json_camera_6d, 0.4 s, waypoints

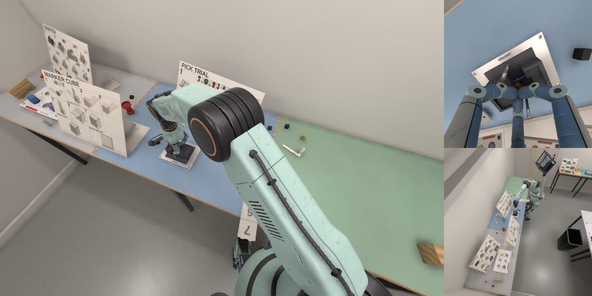R -200 -5 765, 0 52 85, -17 -84 52, 2, tips 0 -9 133, 8 4 133, -8 5 133. Base. Head 5 59. Camera 706, 0 -52 -86
{"arm": {"position": [-0.200, -0.005, 0.765], "rotation": [-0.986, 0.142, -0.090, -0.168, -0.840, 0.516], "gripper": 0.002, "thumb": [0.000, -0.009, 0.133], "index": [0.008, 0.004, 0.133], "middle": [-0.008, 0.005, 0.133]}, "base": [0.000, 0.000, 0.000], "head": [0.095, 1.026]}

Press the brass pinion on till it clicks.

{"arm": {"position": [-0.200, 0.003, 0.777], "rotation": [-0.986, 0.142, -0.089, -0.168, -0.840, 0.516], "gripper": 0.003, "thumb": [0.000, -0.010, 0.133], "index": [0.009, 0.005, 0.133], "middle": [-0.008, 0.005, 0.133]}, "base": [0.000, 0.000, 0.000], "head": [0.095, 1.026]}
